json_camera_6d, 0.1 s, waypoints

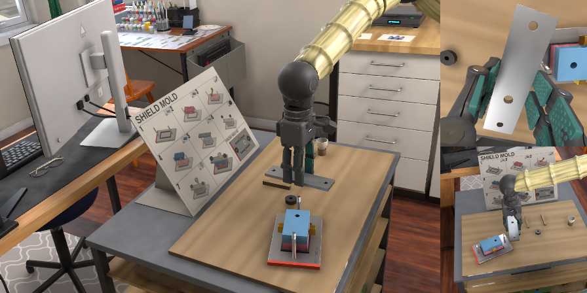R 188 62 1097, 9 88 46, -55 43 -72, 44. Camera 698, -9 -89 -46
{"arm": {"position": [0.188, 0.062, 1.097], "rotation": [0.832, 0.191, -0.521, -0.549, 0.428, -0.718], "gripper": 0.044}}

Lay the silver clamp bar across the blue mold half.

{"arm": {"position": [0.195, 0.084, 1.038], "rotation": [0.362, 0.397, -0.843, -0.928, 0.240, -0.285], "gripper": 0.039}}
